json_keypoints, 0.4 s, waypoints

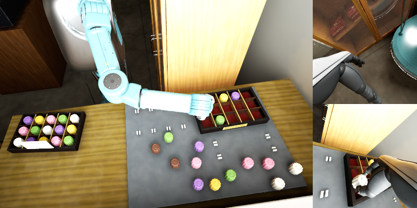R 365 -596 920, -1 1 -100, 80 60 0, 19, tips 15 23 124, 16 70 126, 7 44 67. L 40 350 493, -34 0 -94, -94 0 34, 96, tips 15 12 123, 21 -106 124, 4 -106 125. Base. Camera 78 -991 1642, 13 57 -81, 95 -31 -6
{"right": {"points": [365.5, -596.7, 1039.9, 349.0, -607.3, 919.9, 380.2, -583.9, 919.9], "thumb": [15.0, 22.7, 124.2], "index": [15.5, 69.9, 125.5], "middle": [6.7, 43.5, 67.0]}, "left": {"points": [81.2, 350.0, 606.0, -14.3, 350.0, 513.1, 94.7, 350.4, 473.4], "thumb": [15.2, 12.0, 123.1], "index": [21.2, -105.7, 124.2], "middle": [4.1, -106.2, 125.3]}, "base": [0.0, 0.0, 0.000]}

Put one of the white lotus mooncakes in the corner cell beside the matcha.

{"right": {"points": [387.7, -614.8, 1032.1, 378.4, -621.4, 912.1, 397.8, -607.4, 912.2], "thumb": [15.4, 28.5, 123.5], "index": [16.1, 64.5, 124.6], "middle": [6.6, 43.5, 66.9]}, "left": {"points": [81.4, 350.1, 606.1, -14.1, 350.1, 513.1, 94.9, 350.4, 473.5]}, "base": [0.1, -0.3, 0.000]}
